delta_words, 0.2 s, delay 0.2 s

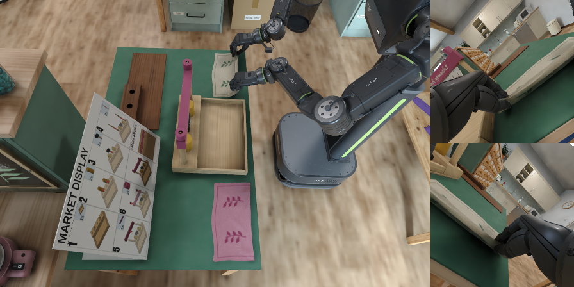R 117 853 910, -39 92 1, -92 -39 2, 0, tips 12 31 105, 21 41 105, 5 41 106, -8 36 47, -18 35 43. L 112 852 717, -39 92 1, 92 39 -2, 0, tips 12 -32 105, 20 -41 105, 6 -42 106, -9 -36 47, -18 -35 43. Base. Camera 1644, 4 88 47, 100 -4 0

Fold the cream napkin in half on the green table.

R right 5 down 8 tipright 1t502517494i497493497m499492496r500500500l500500500 L right 6 down 8 tipright 1t502484494i498507498m499507496r500501500l500500500 B500500500
